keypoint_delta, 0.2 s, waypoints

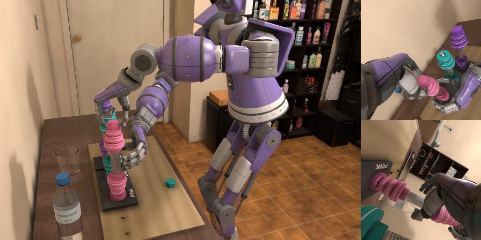R -178 519 817, -69 15 -70, 71 0 -70, 67, tips 15 6 124, 21 88 126, 4 87 125, -13 88 122. L -184 390 813, 0 100 0, 99 0 -15, 29, tips 15 -16 124, 15 -77 125, 7 -43 74, -10 -40 66. Base. Camera 677, 1 42 91, 100 -3 0

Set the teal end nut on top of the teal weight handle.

R502499502504501497497501503t500500500i500500500m500500500r500499500 L500497500504500499496500501t500500500i500500500m500500500r500500500
